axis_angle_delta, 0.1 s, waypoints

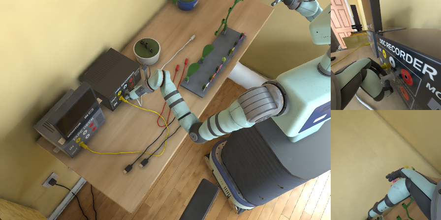R 486 -129 326, 7 99 12, 98 -9 19, 81, tips 13 -10 103, 18 89 104, 3 90 105. L 470 566 27, 57 29 -77, 44 -90 -1, 2, tips 13 -28 89, 15 -48 92, 6 -37 53. Base. Camera -211 701 1182, 41 -20 -89, -44 -90 0

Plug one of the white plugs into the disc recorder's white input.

right position: 0.3 0.1 -0.1; rotation: -0.56 0.83 0.00 0.1
left position: 0.2 0.0 0.0; rotation: -0.50 0.75 0.42 0.5; gripper: 0.0; thumb: 0.3 -1.2 -0.6; index: 0.3 1.5 -0.9
base: 0.0 0.0 0.0
